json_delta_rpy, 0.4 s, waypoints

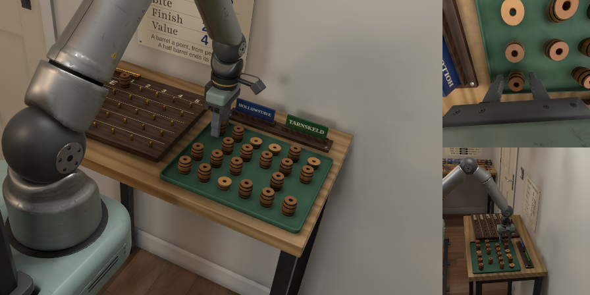R 535 -68 886, 0 0 -100, -100 -4 0, 46. Base. Camera -352 -443 1526, 75 31 -59, 44 -89 9

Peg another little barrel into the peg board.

{"arm": {"position": {"x": 0.1, "y": 0.1, "z": -0.4}, "rotation": {"roll": 0.0, "pitch": -0.1, "yaw": 0.0}, "grip": 0.05}, "base": {"forward": 0.0, "left": 0.3, "turn_left": 0.0}}
